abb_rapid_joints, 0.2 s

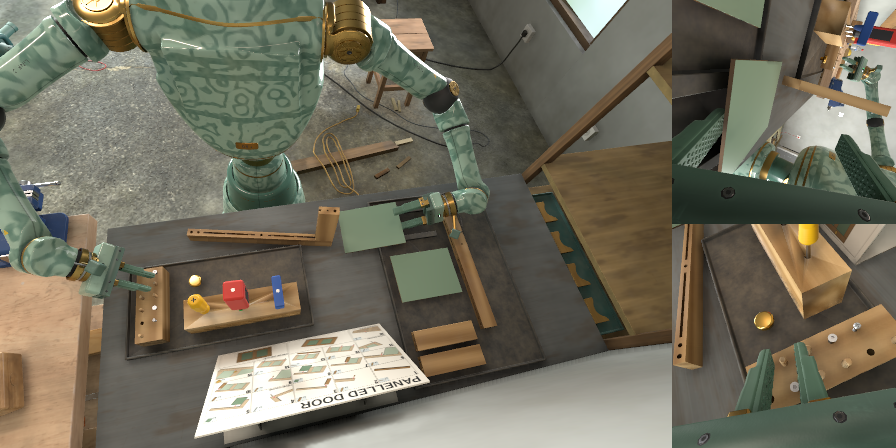R joints 77 53 -102 80 -58 54 -101, 498 -223 101, 7 71 -70, 100 -10 0, 22. L joints -3 61 -9 67 -80 108 -62, 321 426 83, 14 -92 -37, 5 -36 93, 110. Torso joints 391. Base. Camera 747 124 961, -42 12 -90, 5 99 11
T_ROB_R: MoveAbsJ [77.4,53.0,-102.2,80.5,-58.1,53.8,-101.2], vmax, fine, tool0;
T_ROB_R: g_MoveTo 21.9;
T_ROB_L: MoveAbsJ [-3.0,60.9,-8.6,66.7,-79.9,107.7,-61.7], vmax, fine, tool0;
T_ROB_L: g_MoveTo 110.0;
Set_torso [391.2];
Set_base [0.0,0.0,0.0];

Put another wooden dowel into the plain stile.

T_ROB_R: MoveAbsJ [77.5,52.9,-102.3,80.5,-58.2,53.8,-101.0], vmax, fine, tool0;
T_ROB_L: MoveAbsJ [-3.6,60.6,-8.0,68.3,-79.5,106.2,-60.2], vmax, fine, tool0;
T_ROB_L: g_MoveTo 80.0;
